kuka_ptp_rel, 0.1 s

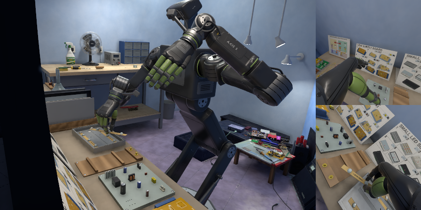R joints 38 17 -51 114 23 -90 34, 446 -6 89, 0 0 -100, 90 43 0, 3, tips 15 34 124, 16 59 126, 7 44 69, -10 41 62, -21 39 56. L joints 65 77 -25 126 72 -93 91, 438 328 388, 36 -42 -84, -76 -65 1, 96, tips 15 12 123, 21 -106 124, 4 -106 125, -13 -107 122, -28 -104 102. Torso joints 409. Base. Camera 843 918 513, -56 -78 -29, -82 57 5

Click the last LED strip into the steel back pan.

R: PTP_REL {A1 0.01, A2 -0.03, A3 -0.04, A4 0.04, A5 -0.05, A6 -0.06, A7 0.03}
R: GRIP(0.0)
L: PTP_REL {A1 -0.08, A2 0.16, A3 0.06, A4 0.03, A5 0.10, A6 0.12, A7 -0.01}
SET_base({forward 2.2, left -21.8, turn_left -0.03})
